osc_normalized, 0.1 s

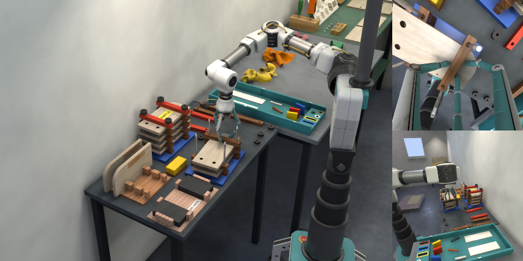R 507 -102 106, 1 3 -100, -24 -97 -4, 45, tips 0 -29 199, 25 15 199, -25 15 199. Base. Camera 214 1744 1437, 18 -80 -57, -98 -22 0

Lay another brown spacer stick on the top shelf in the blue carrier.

[0.015, -0.044, 0.060, 0.000, 0.000, 0.000, 0.48, 0.000, 0.000, 0.000, 0.000, 0.000, 0.000, 0.000, 0.000, 0.000, 0.000, 0.000, 0.000]
